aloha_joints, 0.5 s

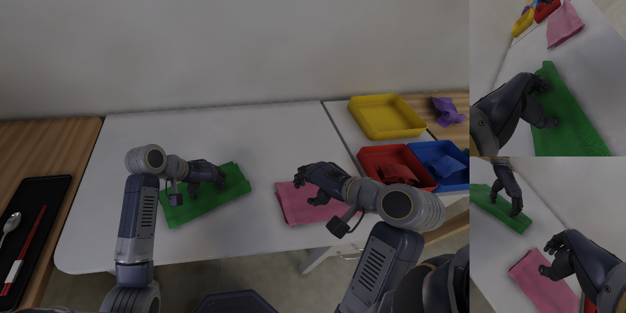R joints 43 -4 -14 136 37 -96 -37, 365 -213 877, 19 9 -98, 89 40 21, 32, tips 15 23 124, 21 70 125, 4 70 125, -13 71 122, -27 73 109. L joints -13 19 6 95 31 -93 -54, 447 41 781, 0 -2 -100, -36 93 -2, 69, tips 15 -5 124, 21 -89 125, 4 -89 125, -13 -89 122, -28 -92 108. Torso joints 516. Base. Head -6 52. Camera 107 -8 1371, 62 -6 -78, -10 -100 0
[-0.234, 0.325, 0.101, 1.665, 0.548, -1.625, -0.938, 0.72, 0.015, -0.005, 0.124, 0.021, -0.089, 0.125, 0.004, -0.089, 0.125, -0.013, -0.089, 0.122, -0.028, -0.092, 0.108, 0.743, -0.066, -0.242, 2.377, 0.640, -1.681, -0.638, 0.33, 0.015, 0.023, 0.124, 0.021, 0.070, 0.125, 0.004, 0.070, 0.125, -0.013, 0.071, 0.122, -0.027, 0.073, 0.109, 0.516, 0.000, 0.000, 0.000, -0.098, 0.899]

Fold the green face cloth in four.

[-0.232, 0.316, 0.101, 1.649, 0.549, -1.603, -0.953, 0.72, 0.015, -0.005, 0.124, 0.021, -0.089, 0.125, 0.004, -0.090, 0.125, -0.013, -0.090, 0.122, -0.027, -0.092, 0.108, 0.741, -0.062, -0.245, 2.374, 0.638, -1.680, -0.634, 0.33, 0.015, 0.023, 0.125, 0.021, 0.070, 0.126, 0.004, 0.071, 0.125, -0.013, 0.071, 0.122, -0.027, 0.073, 0.109, 0.516, 0.000, 0.000, 0.000, -0.097, 0.899]
